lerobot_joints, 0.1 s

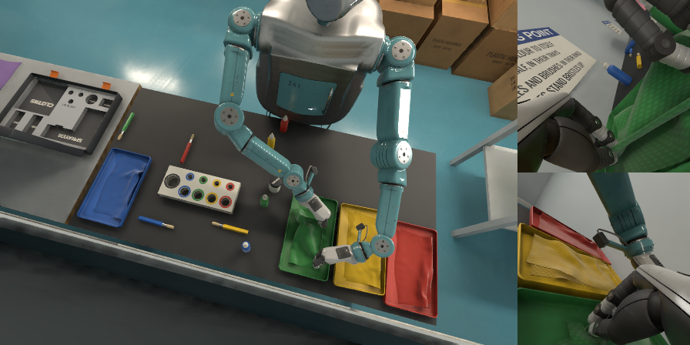R joints 80 1 -103 70 31 -23 60, 537 169 36, 14 31 -94, 62 71 33, 0, tips 14 41 125, 22 49 125, 3 47 126. L joints 72 16 -57 17 128 -58 -108, 686 176 34, 34 -32 -88, -28 86 -42, 0, tips 13 -40 125, 24 -48 125, 4 -48 125. Torso joints 284. Base. Camera 805 -18 1003, -38 -8 -92, -24 97 2
{"right_j1.pos": 79.7, "right_j2.pos": 1.0, "right_j3.pos": -103.4, "right_j4.pos": 70.3, "right_j5.pos": 31.1, "right_j6.pos": -23.1, "right_j7.pos": 60.1, "right_grip.pos": 0, "right_thumb_x.pos": 14.4, "right_thumb_y.pos": 40.6, "right_thumb_z.pos": 125.1, "right_index_x.pos": 22.3, "right_index_y.pos": 49.3, "right_index_z.pos": 125.4, "right_middle_x.pos": 2.8, "right_middle_y.pos": 47.5, "right_middle_z.pos": 126.1, "left_j1.pos": 71.7, "left_j2.pos": 16.1, "left_j3.pos": -57.3, "left_j4.pos": 16.7, "left_j5.pos": 128.4, "left_j6.pos": -57.8, "left_j7.pos": -107.9, "left_grip.pos": 0, "left_thumb_x.pos": 13.0, "left_thumb_y.pos": -40.3, "left_thumb_z.pos": 124.6, "left_index_x.pos": 23.9, "left_index_y.pos": -47.9, "left_index_z.pos": 124.9, "left_middle_x.pos": 3.5, "left_middle_y.pos": -47.6, "left_middle_z.pos": 124.6, "t1.pos": 283.8, "forward.pos": 0.0, "left.pos": 0.0, "turn_left.pos": 0.0}

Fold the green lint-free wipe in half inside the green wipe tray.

{"right_j1.pos": 79.5, "right_j2.pos": 0.6, "right_j3.pos": -103.8, "right_j4.pos": 69.4, "right_j5.pos": 31.2, "right_j6.pos": -22.4, "right_j7.pos": 59.7, "right_grip.pos": 0, "right_thumb_x.pos": 17.6, "right_thumb_y.pos": 61.8, "right_thumb_z.pos": 116.6, "right_index_x.pos": 19.3, "right_index_y.pos": 37.3, "right_index_z.pos": 119.9, "right_middle_x.pos": 4.5, "right_middle_y.pos": 39.9, "right_middle_z.pos": 122.0, "left_j1.pos": 73.3, "left_j2.pos": 13.7, "left_j3.pos": -60.5, "left_j4.pos": 10.2, "left_j5.pos": 132.8, "left_j6.pos": -59.7, "left_j7.pos": -111.2, "left_grip.pos": 0, "left_thumb_x.pos": 17.4, "left_thumb_y.pos": -60.3, "left_thumb_z.pos": 116.7, "left_index_x.pos": 19.5, "left_index_y.pos": -35.6, "left_index_z.pos": 119.0, "left_middle_x.pos": 4.7, "left_middle_y.pos": -42.3, "left_middle_z.pos": 122.2, "t1.pos": 284.9, "forward.pos": 0.0, "left.pos": 0.2, "turn_left.pos": 0.0}
